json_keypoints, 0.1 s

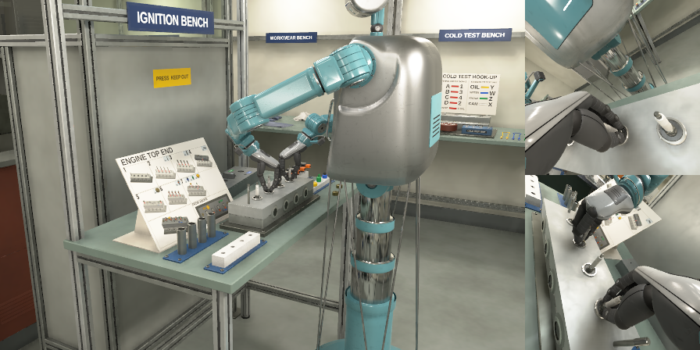R 366 -112 106, -1 0 -100, 83 56 -1, 2, tips 13 37 123, 24 58 125, 6 50 124. L 365 63 107, 0 0 -100, 85 53 0, 5, tips 16 -36 125, 24 -55 125, 7 -58 126. Base. Camera -394 1513 572, 46 -85 -25, -88 -48 0
{"right": {"points": [366.9, -111.2, 226.0, 356.6, -117.8, 106.1, 374.7, -105.3, 105.8], "thumb": [12.9, 36.9, 123.2], "index": [24.0, 58.1, 124.9], "middle": [5.7, 49.7, 123.6]}, "left": {"points": [364.7, 63.7, 227.0, 375.3, 69.9, 107.0, 354.0, 56.6, 107.1], "thumb": [16.1, -36.2, 124.5], "index": [24.2, -54.9, 125.1], "middle": [6.9, -57.8, 126.3]}, "base": [0.0, 0.0, 0.000]}

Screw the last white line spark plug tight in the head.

{"right": {"points": [364.6, -108.4, 226.1, 354.5, -110.0, 106.1, 374.4, -107.7, 106.1], "thumb": [18.9, 45.8, 120.2], "index": [22.9, 53.7, 123.5], "middle": [5.5, 49.0, 122.9]}, "left": {"points": [363.8, 64.8, 227.0, 374.6, 65.5, 107.1, 354.7, 64.0, 106.9], "thumb": [16.0, -46.9, 120.9], "index": [23.0, -50.7, 123.4], "middle": [6.0, -50.1, 122.9]}, "base": [-0.1, 0.0, 0.000]}
